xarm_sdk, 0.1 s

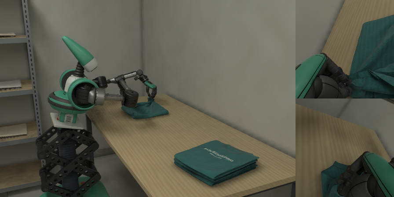R 456 172 81, 1 2 -100, 64 77 2, 0, tips 15 36 123, 22 48 125, 5 46 125, -13 47 122, -28 49 109. L 688 173 80, 2 -2 -100, -64 77 -2, 0, tips 14 -34 124, 21 -49 125, 2 -49 127, -13 -47 122, -28 -49 109. Base. Camera -236 -2022 707, 36 90 -26, 92 -38 -2
right.set_servo_cartesian([456.1, 172.5, 80.9, 178.9, -0.1, 140.4])
right.set_gripper_position(0)
right.move_thumb(14.5, 36.5, 123.1)
right.move_index(21.9, 47.5, 124.7)
right.move_middle(5.2, 45.9, 125.0)
right.move_ring(-12.8, 46.9, 122.1)
right.move_little(-28.0, 49.1, 109.1)
left.set_servo_cartesian([688.4, 172.6, 79.6, -178.6, 0.3, -139.9])
left.set_gripper_position(0)
left.move_thumb(13.8, -34.3, 123.9)
left.move_index(21.0, -49.4, 125.4)
left.move_middle(2.3, -49.3, 126.7)
left.move_ring(-12.6, -46.9, 121.9)
left.move_little(-27.9, -49.5, 109.4)
base.move(0.0, 0.0, 0.0)

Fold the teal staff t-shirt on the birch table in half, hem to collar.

right.set_servo_cartesian([455.0, 178.1, 64.3, 178.8, -0.1, 140.4])
right.move_thumb(20.5, 71.7, 104.2)
right.move_index(17.6, 26.1, 112.5)
right.move_middle(4.9, 35.3, 118.7)
right.move_ring(-12.7, 47.6, 122.0)
right.move_little(-27.9, 49.7, 109.1)
left.set_servo_cartesian([688.3, 177.3, 63.7, -178.6, 0.3, -139.9])
left.move_thumb(20.5, -74.4, 103.0)
left.move_index(18.4, -26.5, 113.0)
left.move_middle(5.7, -35.3, 118.7)
left.move_ring(-12.5, -46.7, 121.8)
left.move_little(-27.9, -49.4, 109.4)
base.move(0.0, -0.2, 0.0)
